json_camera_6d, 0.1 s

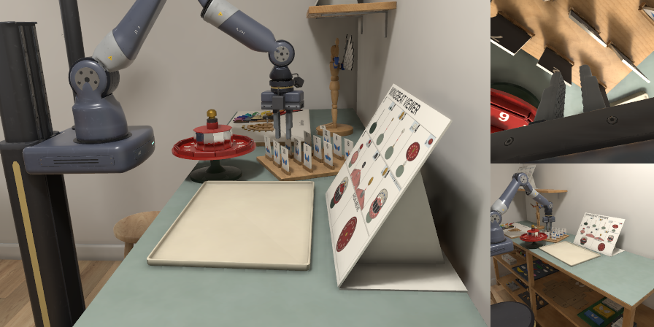R 108 -83 1315, 5 96 28, 93 6 -36, 20. Base. Camera 398, -5 -96 -28
{"arm": {"position": [0.108, -0.083, 1.315], "rotation": [0.363, -0.278, 0.889, 0.930, 0.057, -0.362], "gripper": 0.020}, "base": [0.000, 0.000, 0.000]}

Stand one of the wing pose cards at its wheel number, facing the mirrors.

{"arm": {"position": [0.108, -0.084, 1.311], "rotation": [0.205, -0.283, 0.937, 0.978, 0.012, -0.210], "gripper": 0.020}, "base": [0.000, 0.000, 0.000]}
